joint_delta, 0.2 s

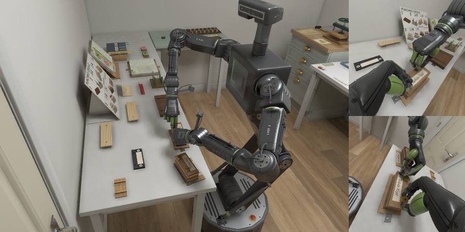R joints 99 37 -123 113 87 -26 -1, 400 -48 79, -1 0 -100, 25 97 -1, 14, tips 15 29 124, 24 58 125, 5 58 125, -10 41 57, -22 41 52. L joints 49 55 -77 117 70 -28 46, 379 44 78, -29 -64 -71, -91 42 0, 0, tips 16 -40 124, 23 -50 125, 5 -43 119, -10 -41 60, -21 -40 55. Torso joints 474. Base. Camera 636 999 927, -18 -78 -60, -98 21 1

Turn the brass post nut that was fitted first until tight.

R498504502525361488689486t503525491i497487495m500489494r500500500l500501499 L491496491490498504490500t499496499i500502499m501493506r500501500l500501500 B500500500
